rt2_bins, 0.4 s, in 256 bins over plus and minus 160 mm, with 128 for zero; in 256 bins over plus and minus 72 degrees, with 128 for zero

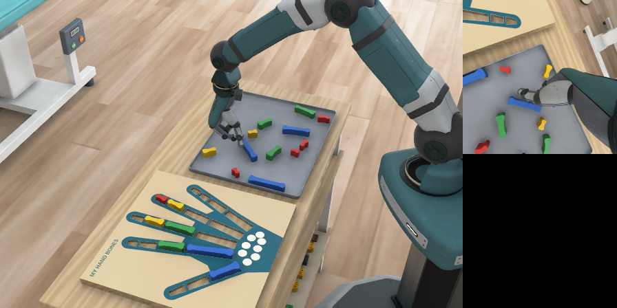R 401 -359 54, -58 15 -80, 77 -21 -60, 0, tips 55 41 118, 21 46 120, 5 41 64. Base. Camera 727 819 1001, -19 -75 -64, -97 25 0

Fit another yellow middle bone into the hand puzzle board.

0 92 81 119 128 128 134 255 128 128 128 128 128 128 128 128 128 128 128 128
